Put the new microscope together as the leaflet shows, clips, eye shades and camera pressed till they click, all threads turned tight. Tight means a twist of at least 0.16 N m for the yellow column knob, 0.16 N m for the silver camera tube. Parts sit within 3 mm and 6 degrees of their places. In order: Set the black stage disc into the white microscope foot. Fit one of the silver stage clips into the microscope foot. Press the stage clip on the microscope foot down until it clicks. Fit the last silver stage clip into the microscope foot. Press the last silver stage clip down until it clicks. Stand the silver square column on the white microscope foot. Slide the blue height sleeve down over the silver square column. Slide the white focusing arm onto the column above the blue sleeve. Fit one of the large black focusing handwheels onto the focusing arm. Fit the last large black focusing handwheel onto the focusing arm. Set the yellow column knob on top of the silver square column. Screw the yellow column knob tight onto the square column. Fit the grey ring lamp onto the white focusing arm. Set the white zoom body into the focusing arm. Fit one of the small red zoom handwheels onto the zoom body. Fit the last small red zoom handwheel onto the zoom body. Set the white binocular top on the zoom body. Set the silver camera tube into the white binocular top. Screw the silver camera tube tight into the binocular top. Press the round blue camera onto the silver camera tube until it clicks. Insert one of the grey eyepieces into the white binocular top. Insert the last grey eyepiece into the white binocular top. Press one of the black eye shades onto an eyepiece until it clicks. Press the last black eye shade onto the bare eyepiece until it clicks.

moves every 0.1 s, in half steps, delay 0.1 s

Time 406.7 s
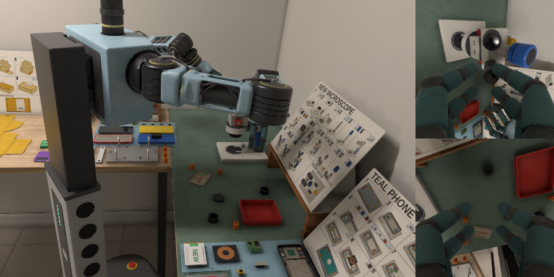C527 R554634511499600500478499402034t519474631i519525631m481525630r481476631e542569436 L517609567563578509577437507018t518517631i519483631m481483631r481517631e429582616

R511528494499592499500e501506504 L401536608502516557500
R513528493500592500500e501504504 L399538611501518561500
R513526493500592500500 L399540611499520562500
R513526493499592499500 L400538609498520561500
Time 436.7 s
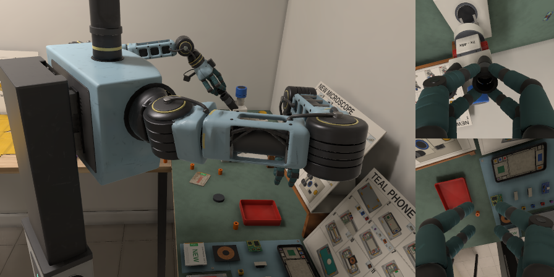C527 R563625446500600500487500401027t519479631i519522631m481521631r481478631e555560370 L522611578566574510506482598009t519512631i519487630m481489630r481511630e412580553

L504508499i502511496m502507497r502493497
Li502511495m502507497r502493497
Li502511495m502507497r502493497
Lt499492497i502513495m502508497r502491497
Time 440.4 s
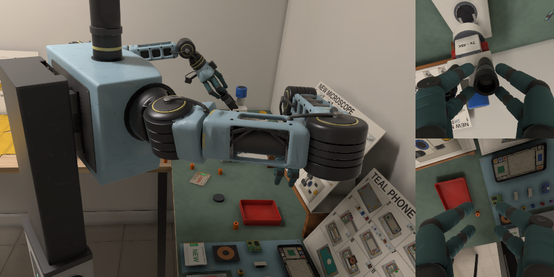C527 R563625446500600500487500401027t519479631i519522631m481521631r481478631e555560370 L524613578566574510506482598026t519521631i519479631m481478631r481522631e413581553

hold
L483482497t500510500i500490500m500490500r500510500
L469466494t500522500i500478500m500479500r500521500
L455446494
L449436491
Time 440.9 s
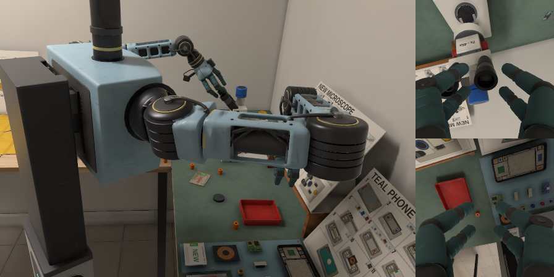C527 R563625446500600500487500401027t519479631i519522631m481521631r481478631e555560370 L521610578566574510505482598051t519535632i519467632m481467632r481533632e412580553

L448424492
L451416493
L456418493
L465430493m500499500
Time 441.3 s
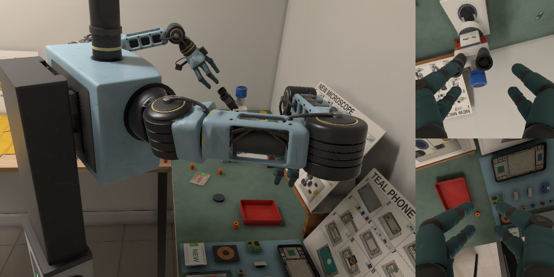C527 R563625446500600500487500401027t519479631i519522631m481521631r481478631e555560370 L513598577566574510505481598070t519543631i519457631m481458631r481542631e405576552

L476454496
L487476496
L494490497
hold
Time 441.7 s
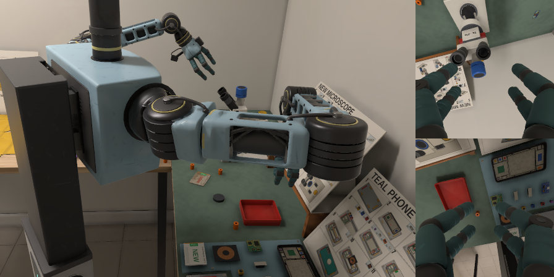C527 R563625446500600500487500401027t519479631i519522631m481521631r481478631e555560370 L510591576566574510505482598070t519543631i519457631m481457631r481543631e402573552

hold
hold
hold
hold
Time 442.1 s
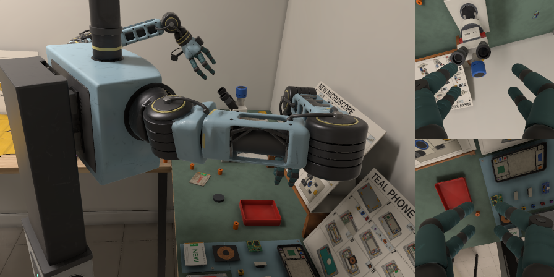C527 R563625446500600500487500401027t519479631i519522631m481521631r481478631e555560370 L510591576566574510506482598070t519543631i519457631m481457631r481543631e402573552

hold
hold
hold
hold
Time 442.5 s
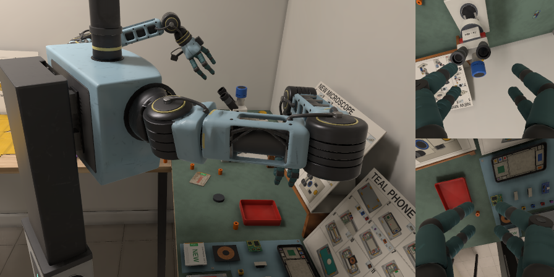C527 R563625446500600500487500401027t519479631i519522631m481521631r481478631e555560370 L510591576566574510506482598070t519543631i519457631m481457631r481543631e402573552

done
